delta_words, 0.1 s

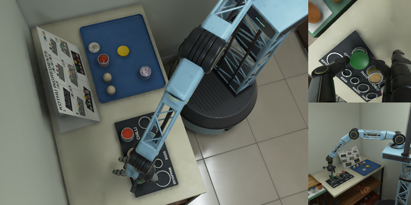R 29 1621 287, -1 100 -2, -92 0 39, 55, tips 0 -40 176, 30 103 174, 0 38 178, -30 103 174. Camera 1702, 5 93 36, 100 -6 0

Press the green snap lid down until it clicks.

R down 3 away 1 close 15t500506499i500506495m500492499r500505496
